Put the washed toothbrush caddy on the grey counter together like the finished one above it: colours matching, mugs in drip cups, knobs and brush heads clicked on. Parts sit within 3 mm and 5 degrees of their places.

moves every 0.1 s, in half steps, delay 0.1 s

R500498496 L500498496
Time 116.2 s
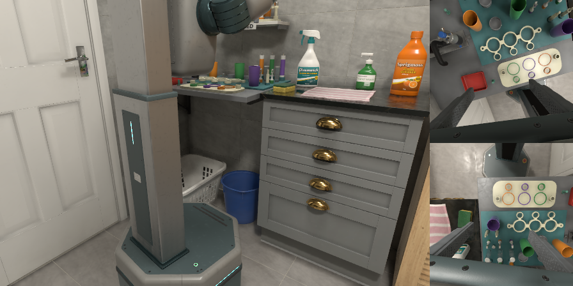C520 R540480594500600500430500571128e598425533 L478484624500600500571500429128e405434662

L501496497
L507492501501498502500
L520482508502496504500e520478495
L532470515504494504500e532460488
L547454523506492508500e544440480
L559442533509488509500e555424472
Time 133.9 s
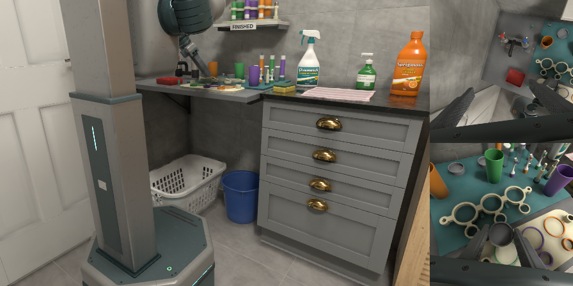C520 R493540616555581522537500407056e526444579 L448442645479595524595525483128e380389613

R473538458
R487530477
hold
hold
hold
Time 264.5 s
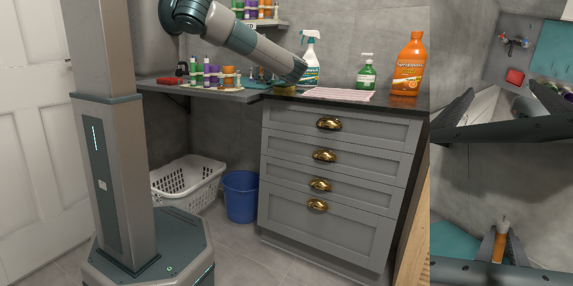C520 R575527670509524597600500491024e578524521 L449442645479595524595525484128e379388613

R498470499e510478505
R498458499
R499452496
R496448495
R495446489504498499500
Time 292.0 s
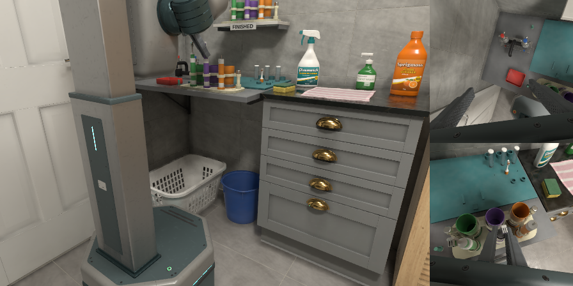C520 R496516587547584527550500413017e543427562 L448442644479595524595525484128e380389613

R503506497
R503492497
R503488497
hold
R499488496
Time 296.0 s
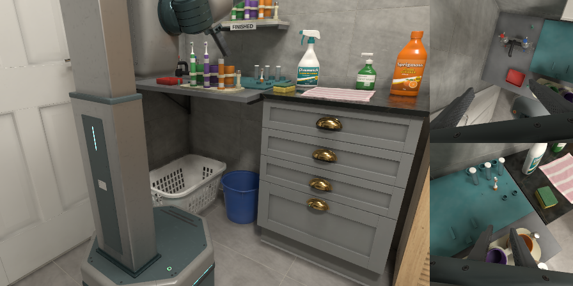C520 R526518606549586513527499404039e561436553 L448442645479595524595525483128e379388613

R597572577501530504500
R596574575501528504500
R596574575501528504500e505566524
R598576573501528504500
R598574568502526501500
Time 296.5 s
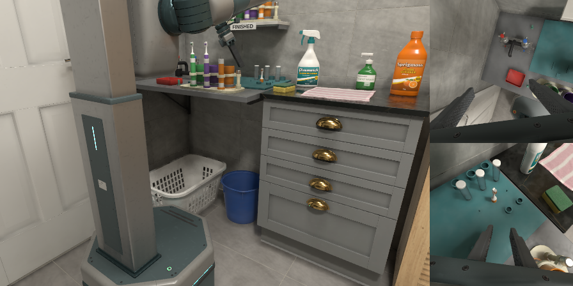C520 R543531620548588503508499400039e564447555 L449442645479595524595525483128e379388613

R598572560502524501500
R589564546502520501500
R576550529
R553534515
R531516505
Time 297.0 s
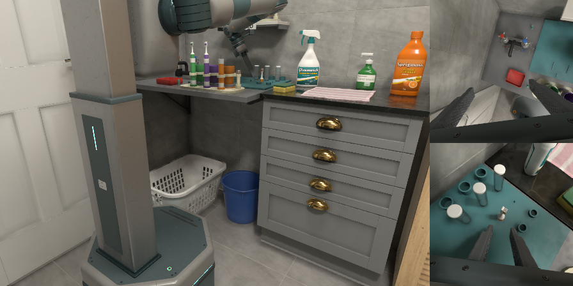C520 R561544630546588496494499400039e564459559 L449442645479595524595525483128e379388613

R513506500
hold
hold
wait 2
R514506498
R530514495
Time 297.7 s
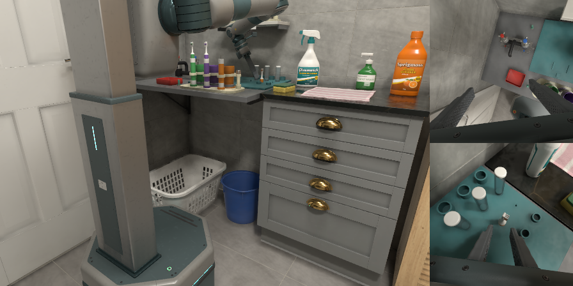C520 R563546630547588497494500400039e565461558 L449442645479595524595525483128e379388613

R542520495
R544522495502502499500
R532516494
R518508497
hold
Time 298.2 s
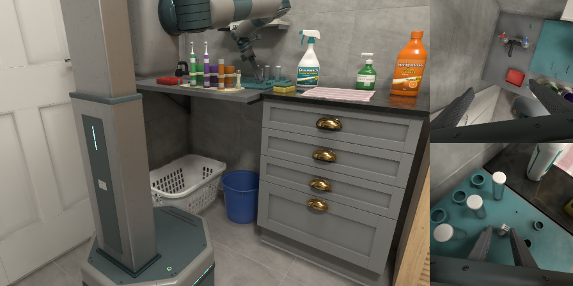C520 R570550630547588497493500400039e567464556 L449442645479595524595525483128e379388613

R501498498
hold
hold
R499498498500500500461
hold
hold
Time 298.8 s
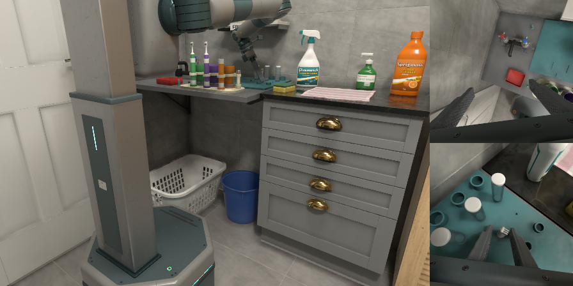C520 R571550630547588497493500400031e568464556 L449442645479595524595525483128e379388613

hold
R499496498
R499488498
R499476496
R499468496
R496464495
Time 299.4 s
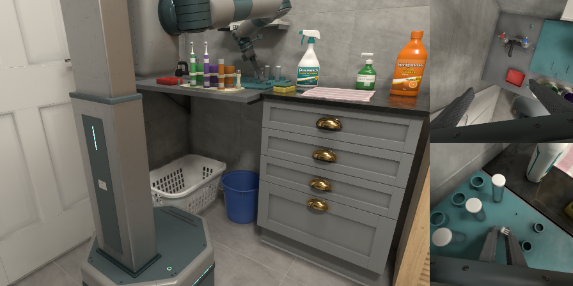C520 R571549630547588497493500400017e568463556 L449442645479595524595525483128e379388613

R492468488499500498500
R483472480
R474472468499502496500
R464466459499504496500e500470492
R452456446499506498500
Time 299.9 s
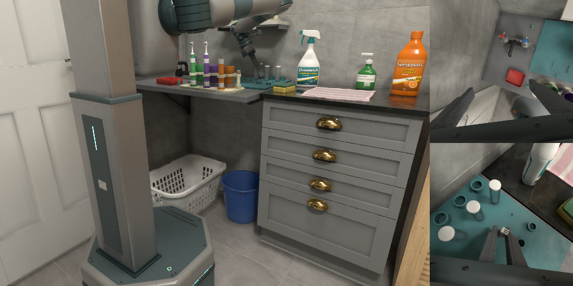C520 R568542627548588497493500400017e568458554 L449442645479595524595525483128e379388613

R440446435499508498500
R427436424498510501500
R417428415498512501500
R412422410498512501500
R407422407499512502500e492440481
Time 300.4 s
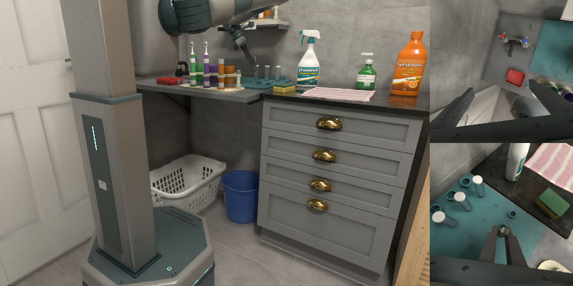C520 R555531614549587494487501401017e569448549 L449442645479595524595525483128e379388613

R406422405499512502500e478420484
R404422404499512502500e468406485
R403424402499514502500e455392482
R401426403499514502500e447390483
R403434402499514502500e443400484
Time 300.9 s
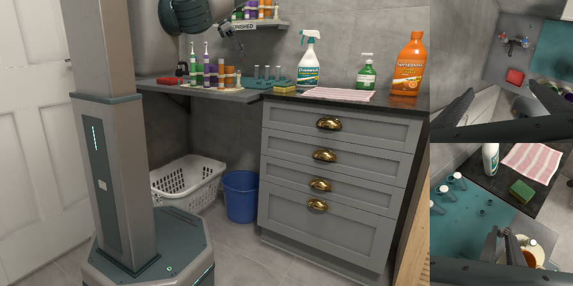C520 R537516596547588491480501402017e563429545 L449442645479595524595525483128e379388613

R406440405499512502500e435396480
R412456412499512502500e441414485
R422468422499510502500e449434491
R436486434499510502500e462462499
R449502449e466472504
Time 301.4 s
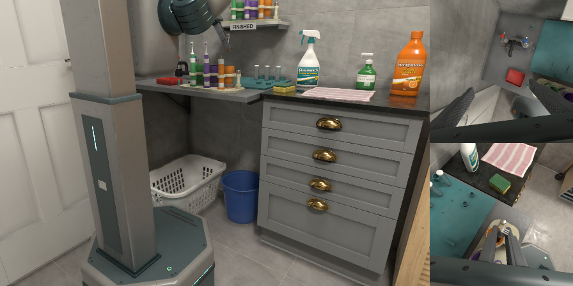C520 R520507578546588488473501404017e552413542 L448442645479595524595525484128e380388613

R466516464e466474506
R479522479498504501500e464474507
R490518488e475482506
R496510493
hold
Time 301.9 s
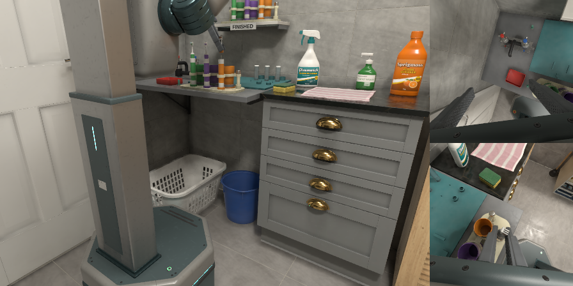C520 R514509573545588485470500405017e546409543 L448442645479595524595525483128e380388613

hold
hold
hold
R499504498e500500500
R501508498502500501500e496496499
R501514498e492494500
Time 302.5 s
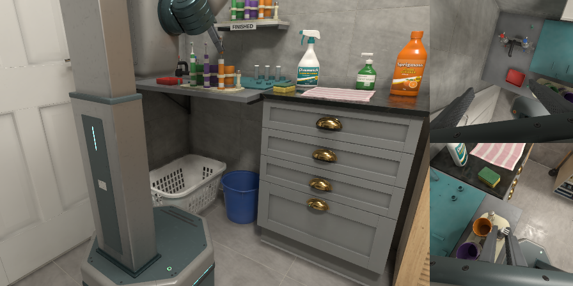C520 R514510573545588485469500405017e546408543 L449442645479595524595525483128e380388613

R501516498e489492504
R501520498e483492507
R499524498e480492508
R499526496e476492510
R499528496e474492512
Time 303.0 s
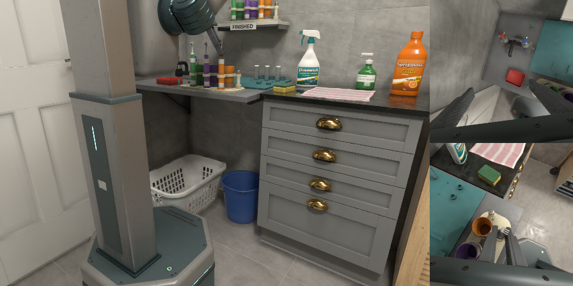C520 R514513573545588486469500405017e543406544 L448442645479595524595525483128e380388613

R499528498e474492512
R499532498e477496513
R501528498e486500510
hold
hold
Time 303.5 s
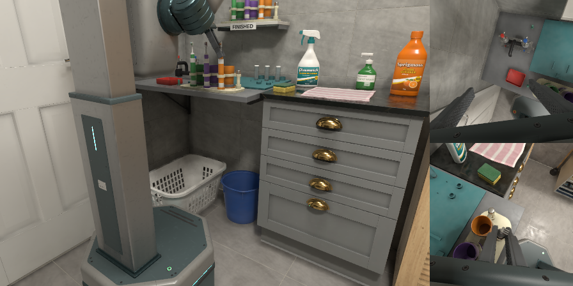C520 R514516573546588486469501405017e537403545 L448442645479595524595525484128e380388613

hold
hold
hold
R503506495
R503492495
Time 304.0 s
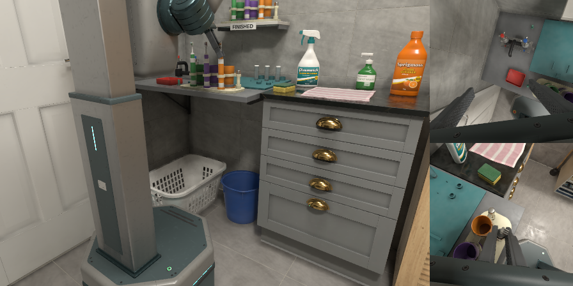C520 R514516573546588486469501405017e536402545 L448442645479595524595525484128e380389613

R503488495
hold
hold
hold
hold
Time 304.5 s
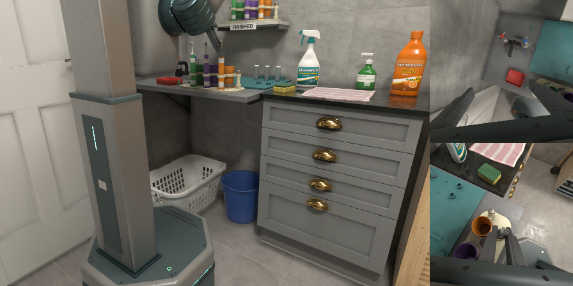C520 R514515573545588486469500405017e537402543 L448442645479595524595525483128e380388613

hold
hold
hold
hold
R499502498
R499508498502500499500
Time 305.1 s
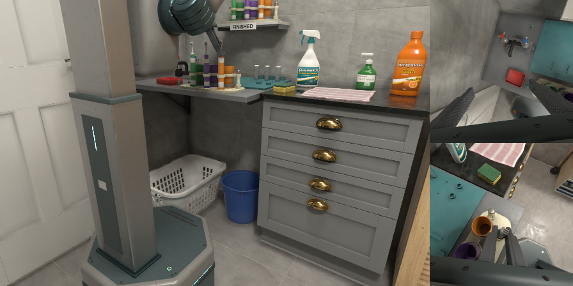C520 R514515573545588486469500405017e537402543 L448442645479595524595525483128e380388613

hold
hold
hold
hold
R499500498502500499528
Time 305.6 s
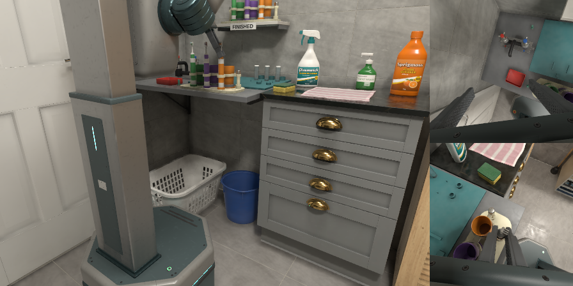C520 R514516573545588486469501405017e537402544 L448442645479595524595525483128e380388613

hold
hold
hold
R499496498
R491482499498500501500
R482462501
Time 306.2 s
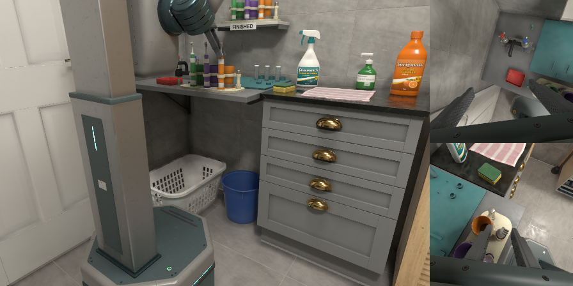C520 R514516573545588487469502405045e537402544 L448442645479595524595525483128e380388613

R468438504
R461420508498498501500
R462418514498496499500
R473428521497494497500
R493448540498486494500
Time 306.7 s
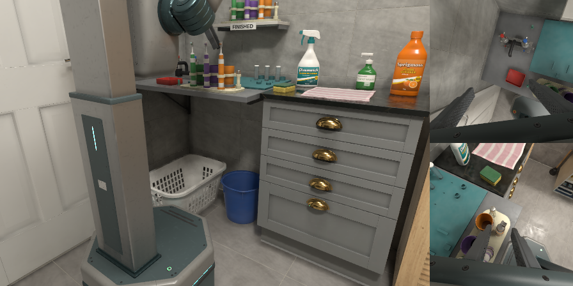C520 R508503575545588486471500404045e532396540 L448442645479595524595525484128e380388613

R516466560497476490500
R541486578498466488500
R559504591499460484500
R572520597499456484500
R578532597500454481500
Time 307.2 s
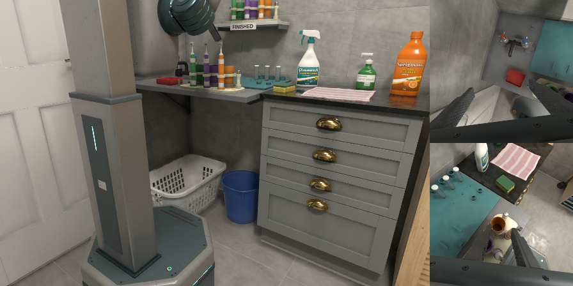C520 R512498587552585493486500401045e531398542 L448442645479595524595525483128e380388613

R581540599500454481500e519540536
R582546598502454480500
R583548600505452482500
R584550598505452482500
R584552598507452483500
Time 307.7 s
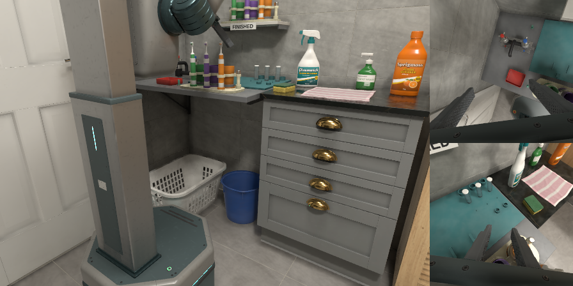C520 R527506607562578510516499401045e535406549 L448442645479595524595525483128e380388613

R584554598507452483500
R583554600510452484500e570576516
R581556601510452484500e591596510
R581558601510452484500e603614502
R583560600510454486500e607628494
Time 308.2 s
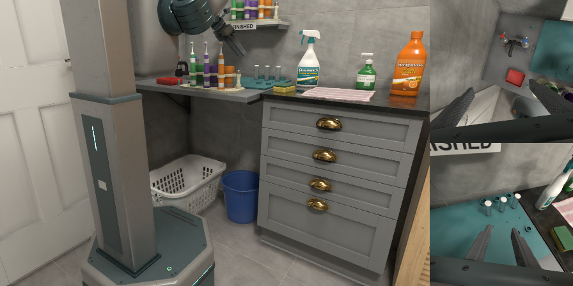C520 R543516627563570533547500412045e546418553 L448442645479595524595525483128e379388613

R582562596511458488500e592620493
R575560588511464488500e581614490
R561552569508474491500e564602491
R547542550506484494500
R530526529
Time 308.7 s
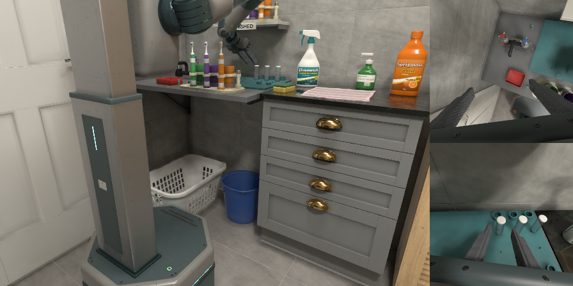C520 R559528646557563553568500427045e563440553 L449442645479595524595525483128e379388613

hold
hold
hold
hold
hold
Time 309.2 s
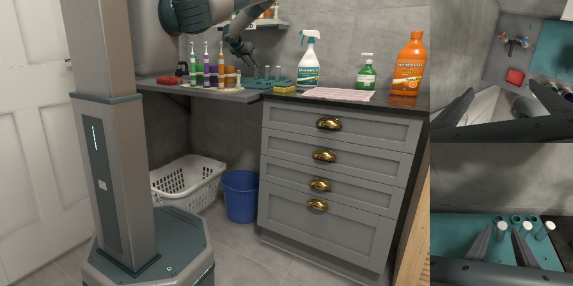C520 R562532650556561556570500429045e566446552 L448442645479595524595525483128e379388613

R509510508
R520520517
R527528525
R529528527
R520520519
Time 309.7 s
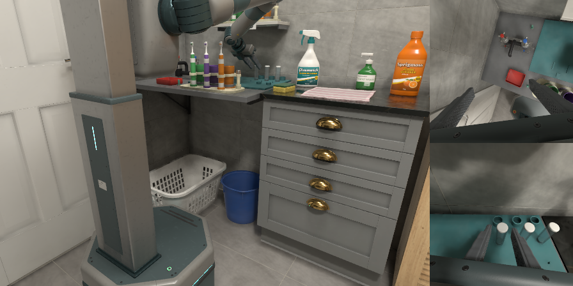C520 R565535653556561556570500429045e566449553 L449442645479595524595525483128e379388613

hold
hold
R499500498
hold
hold
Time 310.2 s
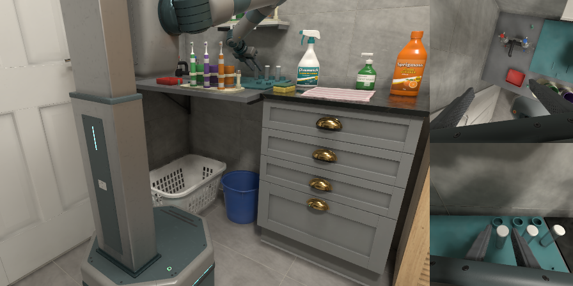C520 R567537655556561556570500429045e566452554 L448442645479595524595525483128e379388613

R499498498500500500477
hold
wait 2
R499496498
R499488498
R499476498
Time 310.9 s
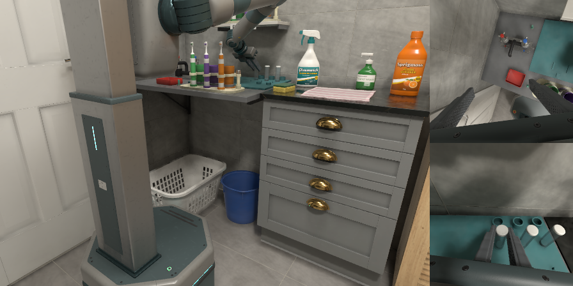C520 R567537655556561556570500429025e566452554 L449442645479595524595525483128e379388613

R499466496e498480494
R499462496e496472493
R494458494
R486458490
R473452481
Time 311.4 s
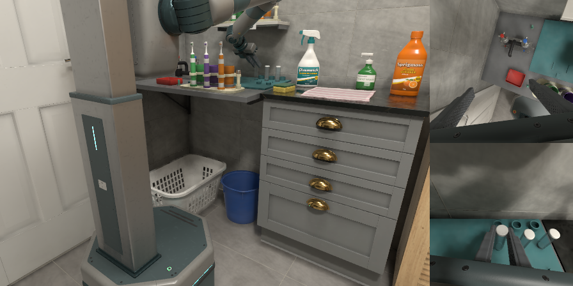C520 R567532654556561556570500429025e566448553 L449442645479595524595525483128e379388613

R458444473
R440436460e486448490
R424428450e478438490
R408424440e472434492
R398422433498502501500e465432494
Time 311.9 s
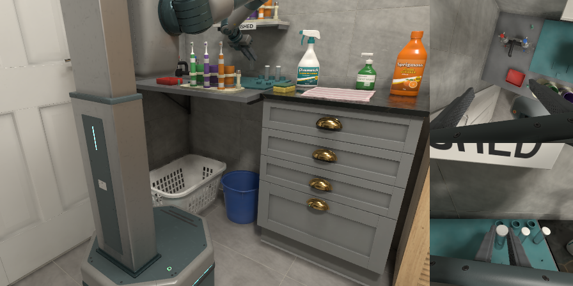C520 R558521649556561556571500429025e564439550 L449442645479595524595525483128e379388613

R390424429e459430496
R388424428e452432500
R385426426e446432502
R385426426e442432503
R383428425e436432503
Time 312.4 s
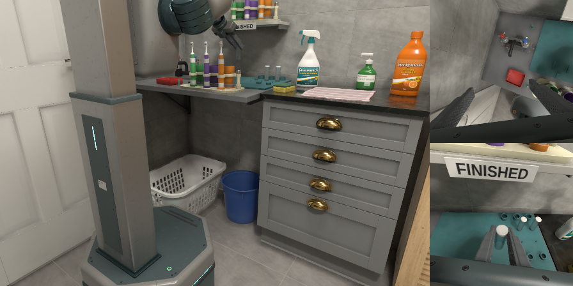C520 R537506636556561556570500429025e556425549 L448442645479595524595525484128e380388613

R382430423500502500500e432434502
R382430423e425434502
R384432423e421436501
R382432423498502501500e416434499
R383434425e413438497
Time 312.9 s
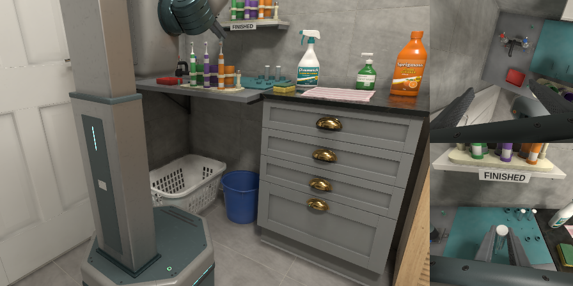C520 R515492622556561555570501428025e542411549 L448442645479595524595525484128e380388613

R385436426e410440494
R390442429500502500500
R400454432
R411468442
R427484451
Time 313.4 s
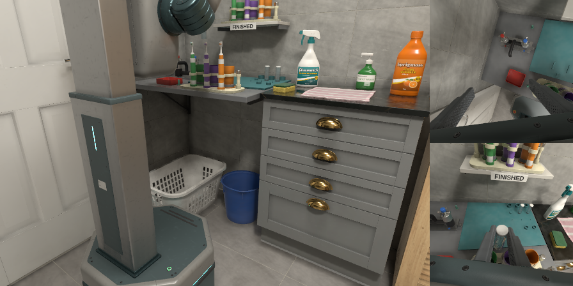C520 R493480608557561555569500428025e525399548 L448442645479595524595525483128e380388613

R444500461
R462514472
R478522482
R489518491
hold
